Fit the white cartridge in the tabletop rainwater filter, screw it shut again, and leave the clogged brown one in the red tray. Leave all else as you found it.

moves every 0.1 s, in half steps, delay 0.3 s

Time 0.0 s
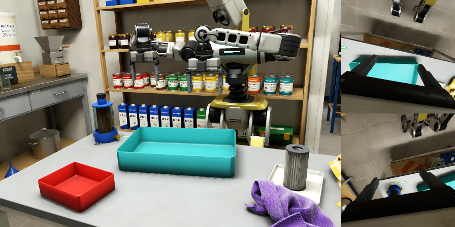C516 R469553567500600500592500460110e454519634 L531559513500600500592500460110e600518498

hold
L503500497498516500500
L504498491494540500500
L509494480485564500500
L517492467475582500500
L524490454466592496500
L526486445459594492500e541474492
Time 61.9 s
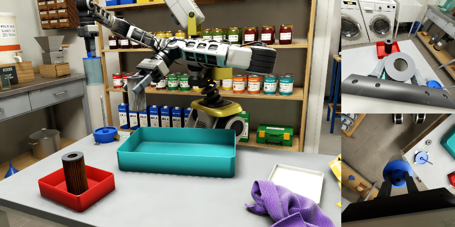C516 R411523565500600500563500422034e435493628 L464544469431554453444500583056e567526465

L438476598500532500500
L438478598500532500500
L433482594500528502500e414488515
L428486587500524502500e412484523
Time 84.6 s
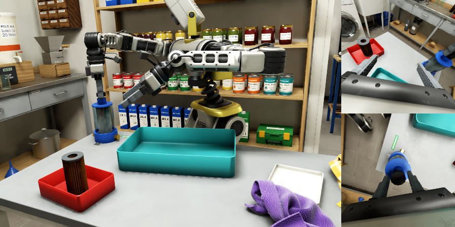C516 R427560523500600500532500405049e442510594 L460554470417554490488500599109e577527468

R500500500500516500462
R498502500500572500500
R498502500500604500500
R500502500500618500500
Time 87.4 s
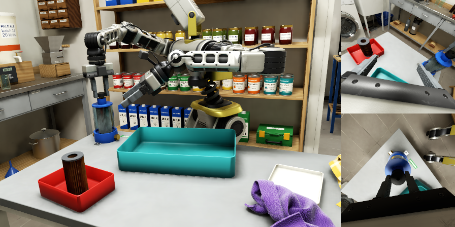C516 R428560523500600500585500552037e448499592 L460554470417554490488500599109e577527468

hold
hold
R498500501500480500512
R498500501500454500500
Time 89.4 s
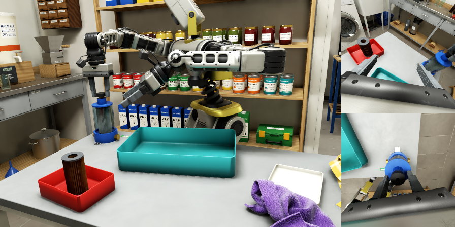C516 R428561523500600500401500512049e444506593 L460554470417554490488500599109e577527468

R500500500500382500500
R500500500500382498500
R500500500500380500500
R500500500500380500500
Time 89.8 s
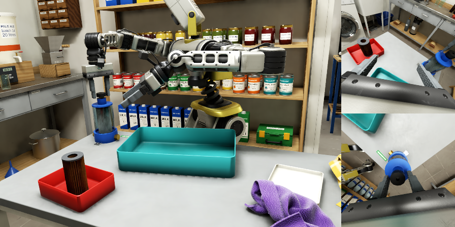C516 R427560523500600500429500430049e443507593 L460554470417554490488500599109e577527468

R500500502500380500500
R500500500500380500500
R500500500500380500500
R500502500500392500460e500498498
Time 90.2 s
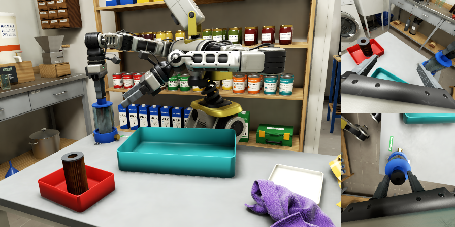C516 R427560523500600500511500401049e442509594 L460554470417554490488500599109e577527468

R500502500500450500460
R500500500500518500460
R498500500500572500500
R498500500500604500500
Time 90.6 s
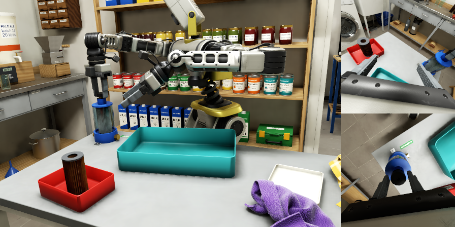C516 R427561523500600500583500444040e442510594 L460554470417554490488500599109e577527468

R500500500500618500500
R500500500502620500500
R500500500500620500500
R500500500500620500500
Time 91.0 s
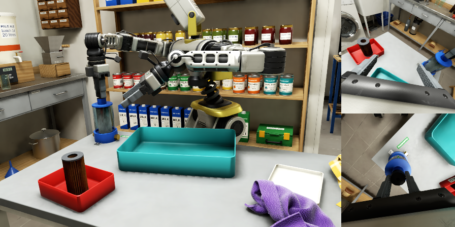C516 R428561523500600500553500415037e442510594 L460554470417554490488500599109e577527468

R500500500500620500500
R500500500500620500500
R498500500500620500500
R498500500500620500500
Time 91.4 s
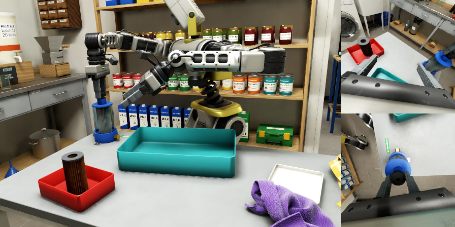C516 R428561523500600500466500406037e442508594 L460554470417554490488500599109e577527468

R498500500500620500500e506486493
R498500500500620500500
R498500500500620500500
R498500500500620500500
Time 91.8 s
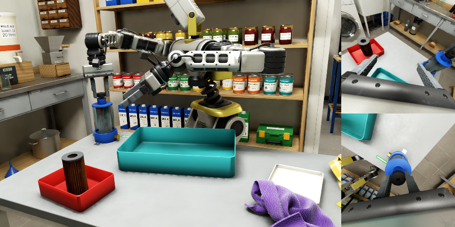C516 R428561523500600500405500468037e443507594 L460554470417554490488500599109e577527468

R498500500500620500500
R498500500500620500500
R498500500500620500500
R498500500500620500500
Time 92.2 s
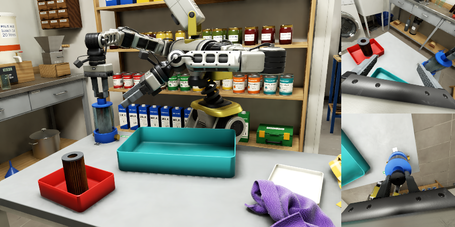C516 R428561523500600500416500554037e444504593 L460554470417554490488500599109e577527468

R498500500500620500500e509486496
R498500500500620500500
R498500500500620500500
R498500500500620500500
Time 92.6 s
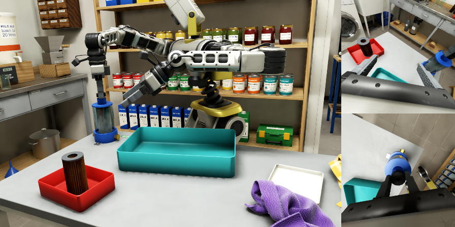C516 R428561523500600500490500599037e445503593 L460554470417554490488500599109e577527468

R498500500500620500500
R498500501500612500500
R498500501500570500500
hold
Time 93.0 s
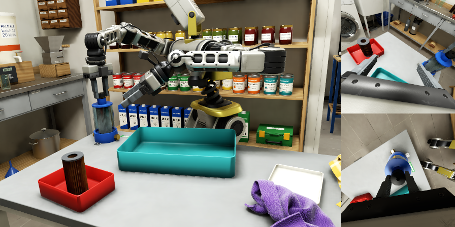C516 R428561523500600500572500570037e447500592 L460554470417554490488500599109e577527468

R498500501500504500500
hold
hold
R498500501500480500512
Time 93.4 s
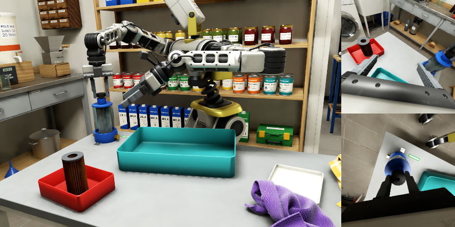C516 R428561523500600500597500524037e448499592 L460554470417554490488500599109e577527468

R498500501500454500500
R500500500500422500500
R502500500500396500500
R500500500500384500500
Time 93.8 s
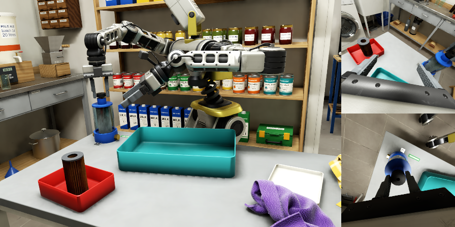C516 R428561523500600500596500528049e448499592 L460554470417554490488500599109e577527468

R500500500500380500500e496506501
R500500500500380500500
R500500500500380500500
R500500500500380500500
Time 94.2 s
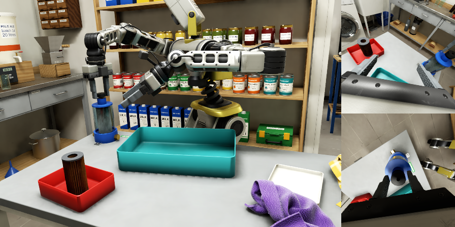C516 R427561523500600500555500584049e446501593 L460554470417554490488500599109e577527468

R500500500500380500500
R500500500500380500500
R500500500500382500500
R500500498498382500500
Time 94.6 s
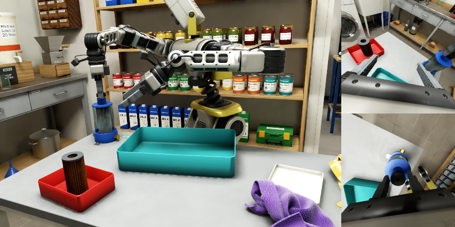C516 R427561523500600500468500595049e445503593 L460554470417554490488500599109e577526468

R500502500500380500500
R500500500500380500500
R500500500500380498500
R500500500500380500500
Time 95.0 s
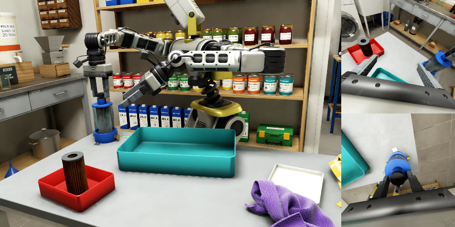C516 R427561523500600500406500534049e444505593 L460554470417554490488500599109e577526468

R500500500500380500500
R500500500500380500500e500502500
R500502500500382500500
R500500500500382500500
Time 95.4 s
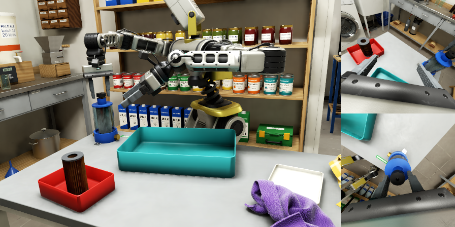C516 R427561523500600500415500447049e443508593 L460554470417554490488500599109e577526468

R500500500500380500500
R500500500500380500500
R500500500500380500500
R500500500500380500500
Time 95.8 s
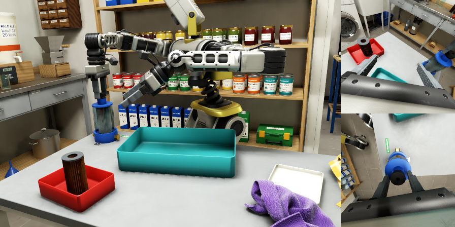C516 R427561523500600500488500401049e442509594 L460554470417554490488500599109e577527468

R500500500500392500460
R500500500500450500460
R500500500500516500460
R498500501500572500490
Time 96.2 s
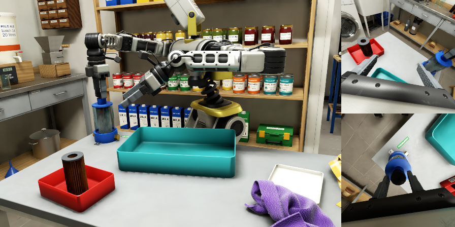C516 R427561523500600500570500429049e442511594 L460554470417554490488500599109e577527468

R498500500502606500490
R500500500502618500490e507488498
R500500500500620500500
R500500500500620500500
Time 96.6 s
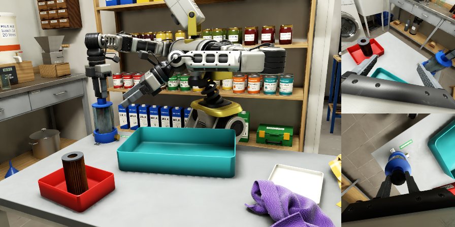C516 R428561523500600500570500428036e442511594 L460554470417554490488500599109e577527468

R500500500500620500500
R500500500500620500500
R498500500500620500500
R498500500500620500500
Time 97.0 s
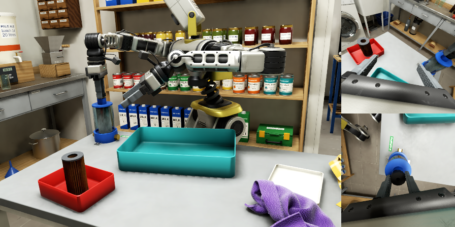C516 R428561523500600500488500401036e442509594 L460554470417554490488500599109e577527468

R498500500500620500500
R498500500500620500500
R498500500500620500500e506486493
R498500500500620500500
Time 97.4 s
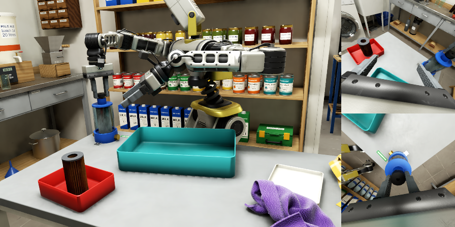C516 R428561523500600500415500448036e443508594 L460554470417554490488500599109e577527468

R498500500500620500500
R498500500500620498500
R498500500500620498500
R498500500500620500500
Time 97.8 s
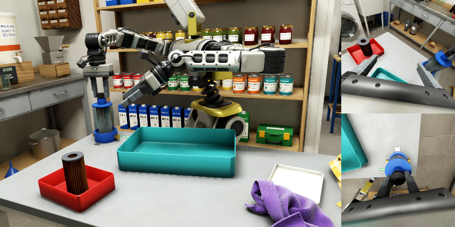C516 R428561523500600500406500534036e444505594 L460554470417554490488500599109e577527468

R498500500500620500500
R498500500500620500500
R498500500500620500500e512482495
R498500500500620500500
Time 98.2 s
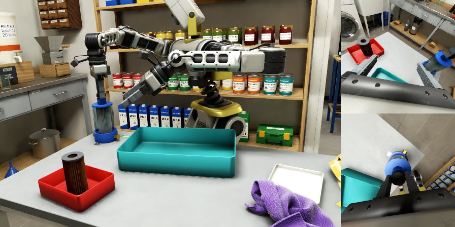C516 R428561523500600500468500595036e445503593 L460554470417554490488500599109e577527468

R498500500500620500500
R498500501500620500500
R498500501500612500500
R498500501500570500500
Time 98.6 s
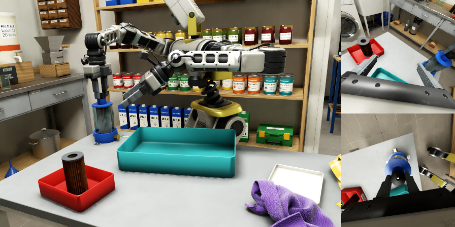C516 R428561523500600500554500584036e447500592 L460554470417554490488500599109e577527468

hold
R498500501500504500500
hold
hold
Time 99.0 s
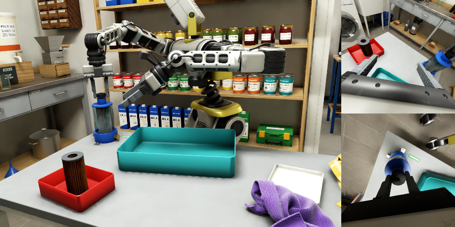C516 R428561523500600500597500525036e448498592 L460554470417554490488500599109e577527468

R498500501500480500513
R498500501500456500500
R500500500500426498500
R500500498500400500500
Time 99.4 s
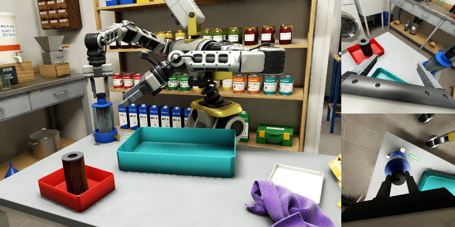C516 R428561523500600500597500523036e448498592 L460554470417554490488500599109e577527468

R502500499500390500500
R502500500500388500500
R500500500500388500500
R500502500500388500500
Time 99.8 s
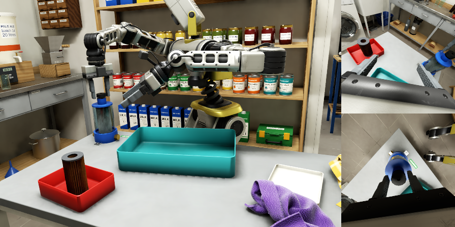C516 R427561523500600500573500568049e447500592 L460554470417554490488500599109e577527468

R500500500500388500500
R500500500500388500500
R500500500498388500500
R498500500498388500500
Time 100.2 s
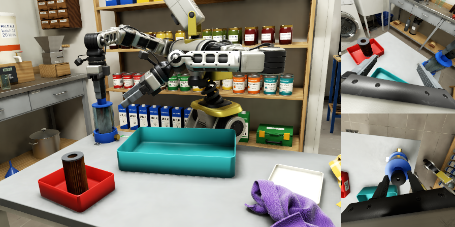C516 R428561523500600500498500600049e445503593 L460554470417554490488500599109e577527468

R500500500500388500500
R500500500500388500500e500502500
R500500500500388500500
R500500500500388500500
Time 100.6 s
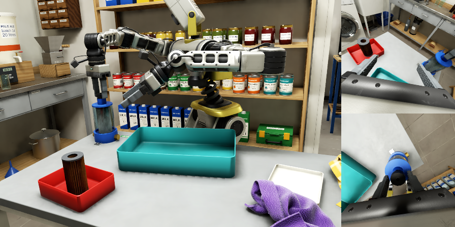C516 R427561523500600500424500565049e444505593 L460554470417554490488500599109e577527468

R500500500500388500500
R500500500498388500500
R500500500498386500500
R500500500500388500500
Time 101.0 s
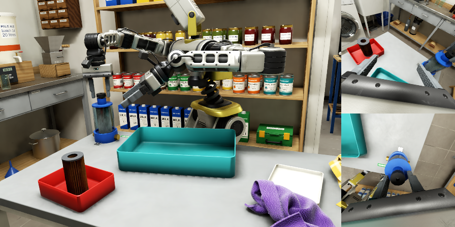C516 R428561523500600500401500486049e444506593 L460554470417554490488500599109e577527468

R500500500500388500500
R500502500500388500500
R500502500500388500500
R500500500500388500500
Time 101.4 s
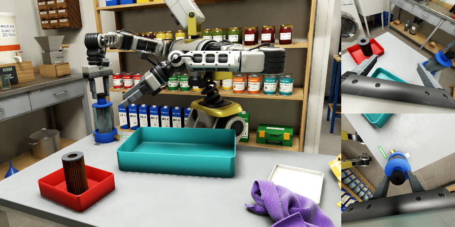C516 R427561523500600500445500417049e443508594 L460554470417554490488500599109e577527468

R500498500500388500500
R500500500500398500460
R500500500500454500460
R500500500500518500460
